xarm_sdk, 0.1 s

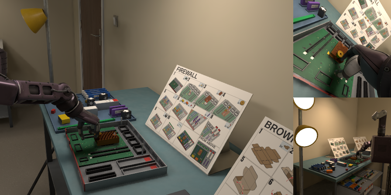R 245 -465 58, -1 0 -100, 87 -49 0, 21, tips 13 15 104, 13 61 105, 5 36 62, -8 33 55, -18 32 50. Base. Camera -354 -1190 554, 74 58 -34, 63 -78 4
arm.set_servo_cartesian([245.3, -465.5, 57.7, -179.7, 0.2, 60.9])
arm.set_gripper_position(224)
arm.move_thumb(12.8, 14.8, 104.3)
arm.move_index(12.6, 61.0, 105.1)
arm.move_middle(5.1, 36.4, 62.1)
arm.move_ring(-8.3, 33.4, 55.3)
arm.move_little(-18.1, 32.5, 50.2)
base.move(0.0, 0.0, 0.0)

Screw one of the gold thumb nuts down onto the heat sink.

arm.set_servo_cartesian([244.5, -458.7, 57.6, -179.7, 0.1, 61.2])
arm.set_gripper_position(215)
arm.move_thumb(12.9, 14.4, 104.3)
arm.move_index(13.6, 58.5, 105.0)
arm.move_middle(5.1, 36.4, 62.0)
arm.move_ring(-8.3, 33.3, 55.3)
arm.move_little(-17.9, 32.5, 50.3)
